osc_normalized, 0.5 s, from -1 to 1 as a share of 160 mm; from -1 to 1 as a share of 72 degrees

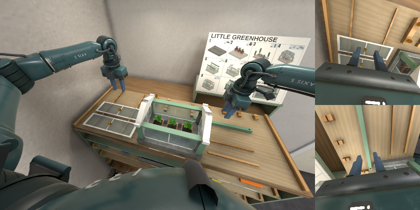R 517 -189 116, 0 0 -100, -100 -5 0, 32. L 515 348 146, 0 0 -100, 0 -100 0, 38. Base. Camera 108 22 491, 69 20 -70, 27 -96 0

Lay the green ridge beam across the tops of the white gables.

[0.023, -0.069, -0.250, 0.001, 0.002, -0.032, 0.41, 0.000, 0.000, 0.000, 0.000, 0.000, 0.000, 0.31, 0.000, 0.000, 0.000]
